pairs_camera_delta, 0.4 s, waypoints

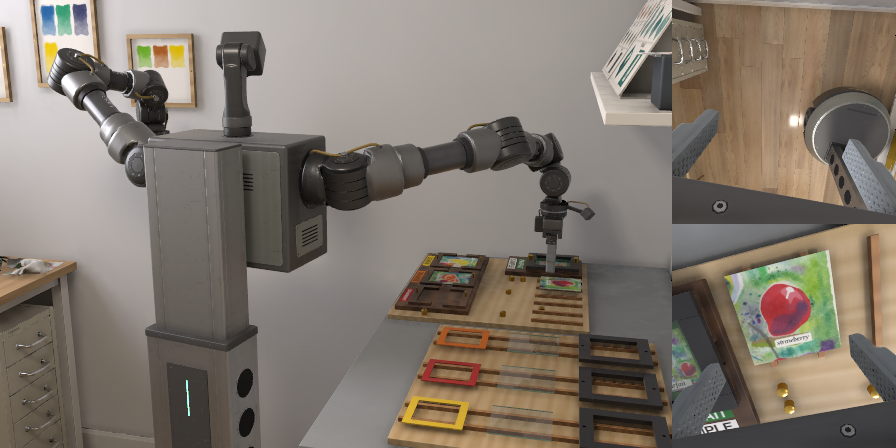R 548 94 2017, 1 97 24, -29 23 -93, 110. L -523 -116 2296, 1 97 23, 89 9 -44, 110. Base. Camera 650, -1 -97 -23

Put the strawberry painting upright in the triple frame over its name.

R: position x=+22 y=+24 z=-12 rotation rx=+0.0 ry=+0.1 rz=-0.2 | L: position x=+0 y=+0 z=+0 | base forward=+0 left=+0 turn_left=+0.0
